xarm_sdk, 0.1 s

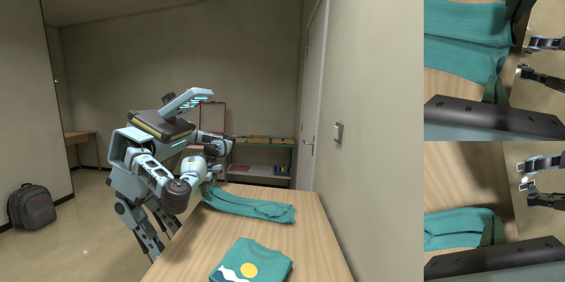R 330 -60 857, 9 14 -99, -100 5 -8, 3. L 339 65 854, 7 -14 -99, -100 5 -8, 3. Base. Camera 678 -972 1346, -30 93 -20, 95 31 -2
right.set_servo_cartesian([330.3, -59.9, 856.8, -175.2, 8.0, -92.2])
right.set_gripper_position(25)
left.set_servo_cartesian([339.2, 64.9, 854.1, -175.2, -7.9, -93.6])
left.set_gripper_position(26)
base.move(0.0, 0.0, 0.0)

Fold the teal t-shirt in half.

right.set_servo_cartesian([331.3, -59.9, 867.4, -175.1, 8.0, -92.3])
right.set_gripper_position(3)
left.set_servo_cartesian([339.8, 64.4, 865.2, -175.2, -7.9, -93.6])
left.set_gripper_position(0)
